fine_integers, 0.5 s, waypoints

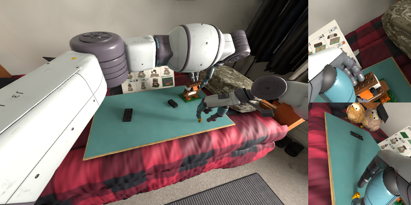R 550 -321 71, 7 10 -99, 50 86 12, 14, tips 21 34 153, 23 82 154, 9 55 93. L 748 -359 162, 5 -1 -100, -97 -23 -5, 41, tips 22 -27 153, 34 -88 154, 9 -89 154. Camera 258 -11 482, 73 -12 -67, -16 -99 0
55037,-32060,7130,8108,29895,1777,1416,2149,3380,15328,2319,8221,15446,876,5452,9328,74771,-35912,16244,-24440,19347,-761,4123,2151,-2680,15337,3354,-8820,15373,884,-8868,15427

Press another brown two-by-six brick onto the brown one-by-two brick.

55275,-32165,6913,8119,29931,1787,1462,2146,3349,15361,2306,8246,15426,874,5450,9337,75165,-36031,15745,-24391,19305,-910,4226,2135,-2704,15334,3348,-9158,15640,979,-8989,15489
